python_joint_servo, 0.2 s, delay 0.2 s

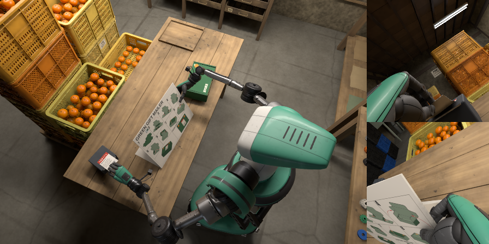R joints 64 29 -54 48 110 -70 23, 598 -107 157, -46 81 -37, 83 24 -50, 0, tips 15 38 124, 21 51 125, 5 51 124, -12 50 122, -27 51 109. L joints 49 67 -87 82 -70 -55 154, 596 432 109, 87 12 -48, -48 -6 -88, 0, tips 15 -41 124, 21 -53 126, 4 -52 126, -12 -51 121, -27 -49 109. Torso joints 287. Base. Camera 56 472 1409, 30 -34 -89, -74 -67 1
right.servo_j([1.122, 0.506, -0.950, 0.844, 1.921, -1.227, 0.397])
right.gripper.move(0.000)
right.move_thumb(0.015, 0.038, 0.124)
right.move_index(0.021, 0.051, 0.125)
right.move_middle(0.005, 0.051, 0.124)
right.move_ring(-0.012, 0.050, 0.122)
right.move_little(-0.027, 0.051, 0.109)
left.servo_j([0.862, 1.167, -1.514, 1.439, -1.229, -0.954, 2.682])
left.gripper.move(0.000)
left.move_thumb(0.015, -0.041, 0.124)
left.move_index(0.021, -0.053, 0.126)
left.move_middle(0.004, -0.052, 0.126)
left.move_ring(-0.012, -0.051, 0.121)
left.move_little(-0.027, -0.049, 0.109)
torso.move(0.287)
base.move(0.000, 0.000, 0.000)

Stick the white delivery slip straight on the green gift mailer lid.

right.servo_j([1.122, 0.504, -0.952, 0.842, 1.918, -1.227, 0.400])
right.move_thumb(0.015, 0.058, 0.116)
right.move_index(0.020, 0.042, 0.122)
right.move_middle(0.005, 0.048, 0.122)
right.move_ring(-0.011, 0.044, 0.119)
left.servo_j([0.885, 1.338, -1.462, 1.684, -1.140, -0.915, 2.564])
left.move_thumb(0.016, -0.050, 0.121)
left.move_index(0.021, -0.046, 0.123)
left.move_middle(0.005, -0.047, 0.124)
left.move_ring(-0.013, -0.051, 0.121)
